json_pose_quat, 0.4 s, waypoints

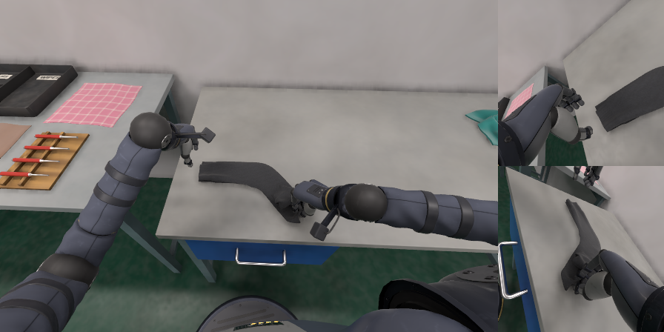R 365 -210 816, 3 2 -100, 89 45 4, 0, tips 14 36 125, 21 51 126, 3 51 125, -13 47 122, -28 49 109. L 563 62 899, 3 -1 -100, -97 24 -3, 46, tips 15 -16 124, 21 -77 125, 4 -78 126, -12 -78 122, -28 -80 110. Base. Head -12 52. Camera 123 -15 1374, 60 -13 -79, -21 -98 0
{"right": {"position": [0.365, -0.210, 0.816], "rotation": [0.009, 0.525, 0.851, 0.017], "gripper": 0.000, "thumb": [0.014, 0.036, 0.125], "index": [0.021, 0.051, 0.126], "middle": [0.003, 0.051, 0.125], "ring": [-0.013, 0.047, 0.122], "little": [-0.028, 0.049, 0.109]}, "left": {"position": [0.563, 0.062, 0.899], "rotation": [0.009, -0.618, 0.786, -0.013], "gripper": 0.046, "thumb": [0.015, -0.016, 0.124], "index": [0.021, -0.077, 0.125], "middle": [0.004, -0.078, 0.126], "ring": [-0.012, -0.078, 0.122], "little": [-0.028, -0.080, 0.110]}, "base": [0.000, 0.000, 0.000], "head": [-0.209, 0.907]}

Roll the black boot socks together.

{"right": {"position": [0.370, -0.209, 0.824], "rotation": [-0.012, 0.525, 0.851, -0.020], "thumb": [0.017, 0.058, 0.117], "index": [0.020, 0.040, 0.122], "middle": [0.004, 0.046, 0.123], "little": [-0.028, 0.050, 0.109]}, "left": {"middle": [0.004, -0.078, 0.125]}, "base": [0.000, 0.000, 0.001], "head": [-0.207, 0.906]}
